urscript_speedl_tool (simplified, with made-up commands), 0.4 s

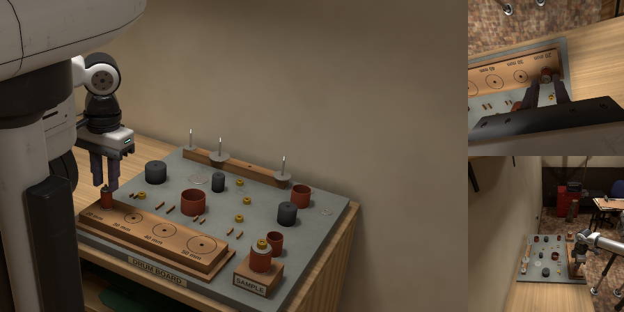R -218 541 900, 0 100 0, -89 0 46, 28. Base. Camera 1455, 3 46 89, 100 -7 0

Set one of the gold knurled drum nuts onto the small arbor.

speedl(in_tool([-0.005, 0.000, -0.034, 0.00, 0.00, -0.02]), a=5)
rq_move(190)
set_base([0.000, 0.000, 0.000])
